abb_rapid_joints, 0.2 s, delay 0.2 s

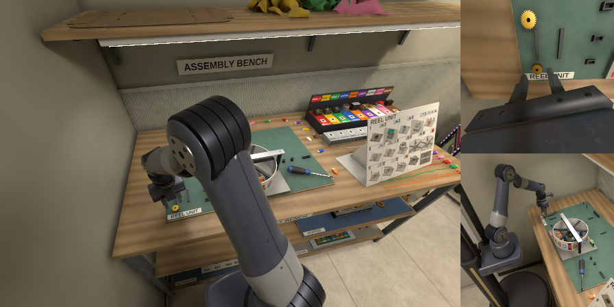R joints -33 38 89 0 53 19, 438 249 67, 0 0 -100, 26 -97 0, 40. Torso joints 519. Base. Camera 20 134 688, 69 -18 -70, -25 -97 0
MoveAbsJ [-33.4,38.2,89.1,-0.2,52.6,18.6], vmax, fine, tool0;
g_MoveTo 40.2;
Set_torso [519.0];
Set_base [0.0,0.0,0.0];

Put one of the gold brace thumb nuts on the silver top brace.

MoveAbsJ [-33.2,39.1,89.2,-0.2,51.6,17.9], vmax, fine, tool0;
Set_base [-0.1,0.0,0.0];
